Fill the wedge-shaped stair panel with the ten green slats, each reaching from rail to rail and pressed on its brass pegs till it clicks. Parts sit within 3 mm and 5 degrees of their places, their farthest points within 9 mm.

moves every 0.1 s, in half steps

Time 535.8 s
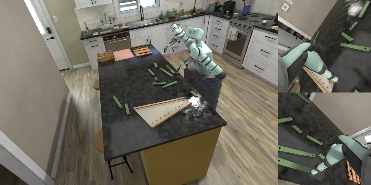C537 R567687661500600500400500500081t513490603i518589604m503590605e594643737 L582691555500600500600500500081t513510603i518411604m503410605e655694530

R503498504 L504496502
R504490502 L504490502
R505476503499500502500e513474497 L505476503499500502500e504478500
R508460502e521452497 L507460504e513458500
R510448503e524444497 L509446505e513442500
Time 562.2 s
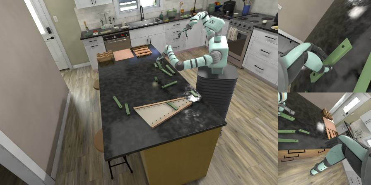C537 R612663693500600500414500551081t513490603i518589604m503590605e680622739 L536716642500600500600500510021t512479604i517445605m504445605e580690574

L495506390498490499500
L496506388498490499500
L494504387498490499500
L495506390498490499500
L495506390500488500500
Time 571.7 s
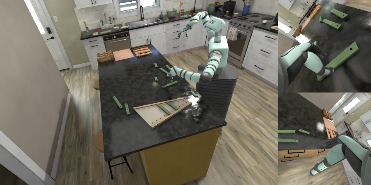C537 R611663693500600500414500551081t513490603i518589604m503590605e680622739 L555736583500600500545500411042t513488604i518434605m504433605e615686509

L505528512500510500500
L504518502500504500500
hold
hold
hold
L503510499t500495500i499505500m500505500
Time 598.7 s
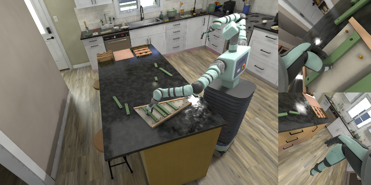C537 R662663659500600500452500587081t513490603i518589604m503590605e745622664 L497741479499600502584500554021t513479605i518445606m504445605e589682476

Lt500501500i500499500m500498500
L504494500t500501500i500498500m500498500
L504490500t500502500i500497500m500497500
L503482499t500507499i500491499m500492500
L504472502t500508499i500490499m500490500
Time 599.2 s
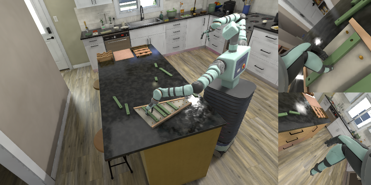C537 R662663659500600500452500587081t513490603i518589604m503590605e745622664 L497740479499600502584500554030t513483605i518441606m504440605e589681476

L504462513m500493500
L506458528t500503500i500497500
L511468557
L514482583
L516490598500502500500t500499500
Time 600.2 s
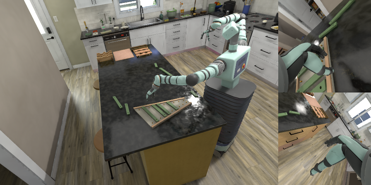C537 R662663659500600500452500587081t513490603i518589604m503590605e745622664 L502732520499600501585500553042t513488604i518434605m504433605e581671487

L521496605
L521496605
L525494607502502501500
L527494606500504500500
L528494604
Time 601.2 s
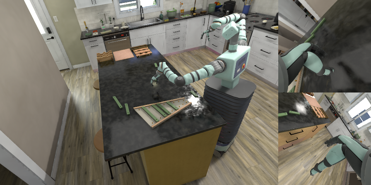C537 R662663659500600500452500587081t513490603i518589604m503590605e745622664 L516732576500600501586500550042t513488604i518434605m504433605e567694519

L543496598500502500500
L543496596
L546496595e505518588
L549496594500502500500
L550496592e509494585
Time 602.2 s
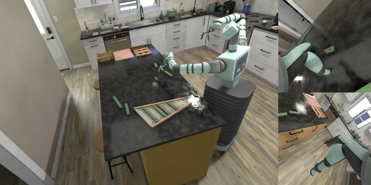C537 R662663659500600500452500587081t513490603i518589604m503590605e745622664 L542732629499600500588501548042t513488604i518434605m504433605e572690566

L551496586
L549500581
L543508566502502501500
L535518551
L520526528
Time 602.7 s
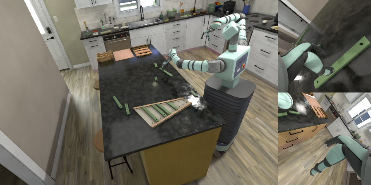C537 R662663659500600500452500587081t513490603i518589604m503590605e745622664 L553735650500600500588500547042t513488604i518434605m504433605e586689587

L507528508
L502518496
L500504496
L500498496
hold
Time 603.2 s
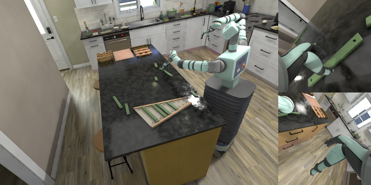C537 R662663659500600500452500587081t513490603i518589604m503590605e745622664 L554739651500600500588500547042t513488604i518434605m504433605e588691588

L502498496t500497500i500503500m499502500
L501508494t500495500i500505500m499505500
L500520491i500505500
L499520493t500496500i500505500m500505500
L500514496t500496500i500505500m500505500
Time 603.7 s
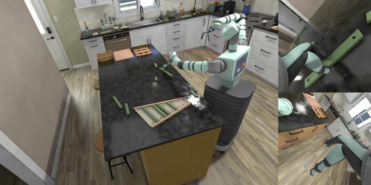C537 R662663659500600500452500587081t513490603i518589604m503590605e745622664 L554744651500600500588500547031t513483604i518440605m503439605e588693588

L502506496i500505500
Lt500497500i500505500m500505500
Lt500497500i500505500m500504500
Lt500497500i500503500m500505500
Lt500501500i500499500m500505500
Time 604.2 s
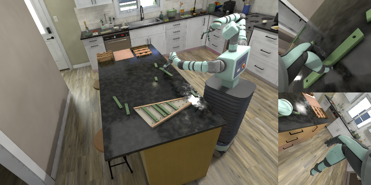C537 R662663659500600500452500587081t513490603i518589604m503590605e745622664 L554744651500600500588500547023t513481604i518445606m503445605e588694588

L502494496t500497499i500503499m500500499
L502476496t500492498i500506498m500500499
L499458493t501487498i500508498m501501499
L492446476t501489498m501503499
L485444454i499507498
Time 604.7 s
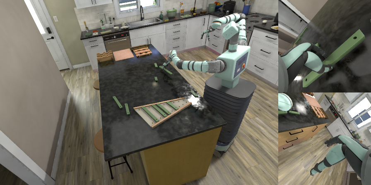C537 R662663659499600500452500587081t513490603i518589604m503590605e745622664 L553736648500600500588500547022t513479604i518445605m504444605e585691585

L474460427m500504499
L466480407e437478417
L462492398498498499500e440458409
L463496396e451460410
L463498396
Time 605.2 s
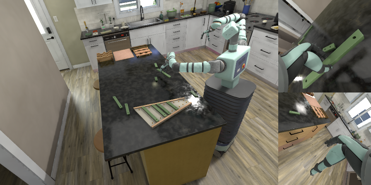C537 R662663659500600500452500587081t513490603i518589604m503590605e745622664 L543732623499600500588500547022t513479604i517445605m504445605e569684562

L462498398498498499500
L464496399
L464496399498498499500
L463498401
L463498401500498500500
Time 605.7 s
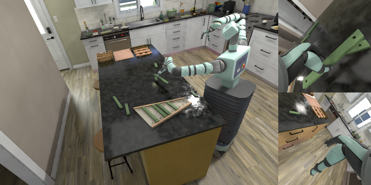C537 R662663659500600500452500587081t513490603i518589604m503590605e745622664 L533732595500600500587500549022t513479604i517445605m504445605e564681536

L464496399500496500500
L465496401
L465496401e514492424
L465496401498498499500e519490422
L465496401
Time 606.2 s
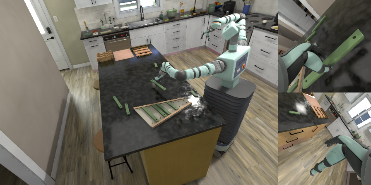C537 R662663659500600500452500587081t513490603i518589604m503590605e745622664 L522732568500600500586500550022t513479604i517445605m504445605e567677512

L465496401500498500500
L465496401
L466496402
L466496402500498500500
L465496401
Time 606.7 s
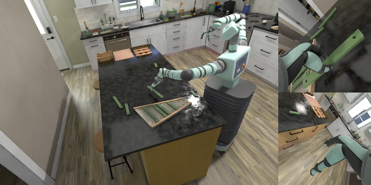C537 R662663659500600500452500587081t513490603i518589604m503590605e745622664 L512732541500600500586500551022t513479604i517445605m504445605e575666497

L465496401499498502500
L465494401499498502500
L466494402
L466496402500498500500
L465496401
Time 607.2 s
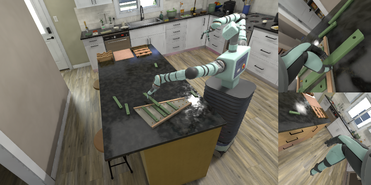C537 R662663659500600500452500587081t513490603i518589604m503590605e745622664 L501732514500600500585500552022t513479604i517445605m504445605e580659491

L465496401
L466496402499498502500
L466496402
L467496405
L469498410500498500500
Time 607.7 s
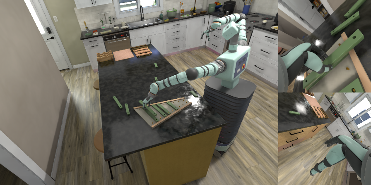C537 R662663659500600500452500587081t513490603i518589604m503590605e745622664 L491732487500600500585500553022t513479604i517445605m504445605e580660490

L474502422
L480508438
L488518462
L497526483
L503516495
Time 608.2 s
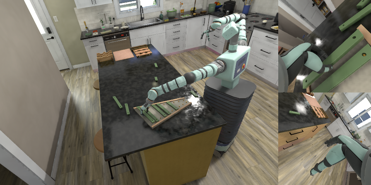C537 R662663659500600500452500587081t513490603i518589604m503590605e745622664 L487737475500600500584500554022t513479604i517445605m504445605e577670492

hold
hold
hold
hold
L500496500503500504500
L500494500504500504500
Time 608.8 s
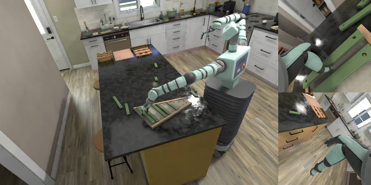C537 R662663659500600500452500587081t513490603i518589604m503590605e745622664 L486737475499600501584500554022t513479604i517445605m504445605e577670491

L501496498
L503500499502498501500
L504504500
L504504500500500500500
L504504500
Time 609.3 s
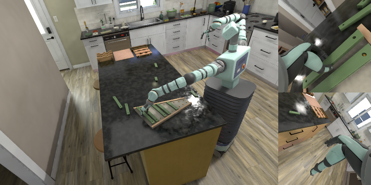C537 R662663659500600500452500587081t513490603i518589604m503590605e745622664 L486739475498600502584500554022t513479604i517445605m504445605e577671491

L503504499
L503502499
hold
hold
hold
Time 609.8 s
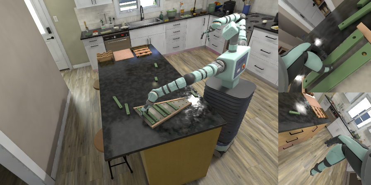C537 R662663659500600500452500587081t513490603i518589604m503590605e745622664 L486740475498600502584500554022t513479604i517445605m504445605e577672492

L504502502t502480494i500513496m500506498
L504510502t503468487i499521492m500511496
L503512499t504463482i499525489m500513494
L503518499i499526488m500513494
L503524499t505463482
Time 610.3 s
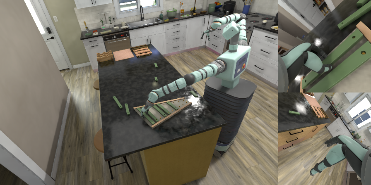C537 R663663659499600500452500587081t513490603i518589604m503590605e745622664 L486742475497600502584501554019t513478604i517446605m502446604e577674492

L503528499m501513495
hold
hold
L500514500
L501500498
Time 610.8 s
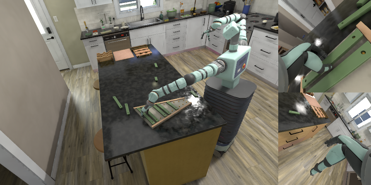C537 R663663659499600500452500587081t513490603i518589604m503590605e744622664 L487741475498600502584501554019t513478604i518446605m503445605e576674492

L501494498
L501490498
L503490499
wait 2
L503492499t502479494i499513496m501506498
L502496501t500501500i500501500m500501500
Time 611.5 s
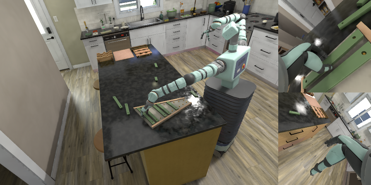C537 R662663659500600500452500587081t513490603i518589604m503590605e745622664 L486741475498600502584500554020t513479605i517446605m503446605e577672492

Li500499500m500499500
Lt500501500i500498500m500498500
L504494500t500501500i500498500m500498500
L504490500t500502500i500497500m500497500
L503480499t500506500i500492500m500492500
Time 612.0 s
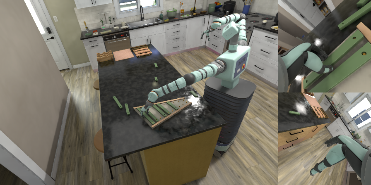C537 R662663659500600500452500587081t513490603i518589604m503590605e745622664 L486740475498600502584500554027t513482605i517443606m503443605e577672491

L504472502t500507500i500490500m500490500
L507464513500502500500
L511458528500504500500t500502500m501496500
L517468556500506500500
L524482581500508500500
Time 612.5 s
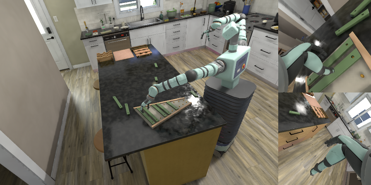C537 R662663659500600500452500587081t513490603i518589604m503590605e745622664 L489733484498600502586500551042t513488605i517434606m503433605e579664491

L528490595500510500500
L528494599500512500500
L527498601501512498500
L527496601501510498500
L529496602500510500500
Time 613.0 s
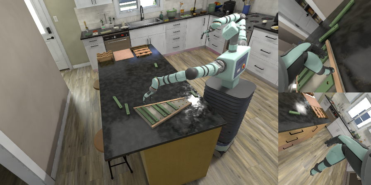C537 R662663659500600500452500587081t513490603i518589604m503590605e745622664 L495732512499600502590500543042t513488605i517434606m504433605e580660491

L529496602500512500500
L527496601501512498500
L528496599501512498500
L528496599500512500500e479524523
L528496599500510500500
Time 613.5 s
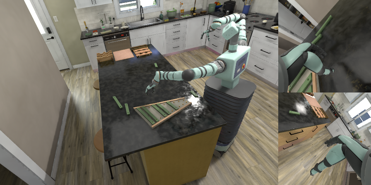C537 R662663659500600500452500587081t513490603i518589604m503590605e745622664 L502732540499600501595500532042t513488605i517434606m504433605e576665495

L529496602500510500500
L529498602500512500500
L528496599500512500500
L528496599500510500500
L528496599500510500500
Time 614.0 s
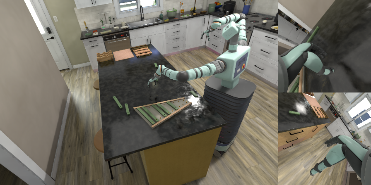C537 R662663659500600500452500587081t513490603i518589604m503590605e745622664 L510732568500600501597500523042t513488605i517433606m504433605e569675506

L529496602500512500500
L529496602500512500500
L528496599502510501500
L528496599502510501500
L528496599500512500500
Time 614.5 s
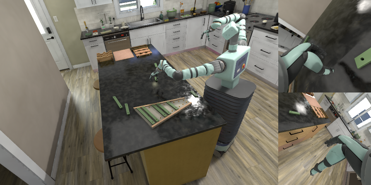C537 R662663659500600500452500587081t513490603i518589604m503590605e745622664 L517732596500600501599500513042t513488605i517433606m504433605e564683525

L527498597500512500500
L528500590500510500500
L524508577500508500500
L519518561502506501500e508512555
L511526532502504501500
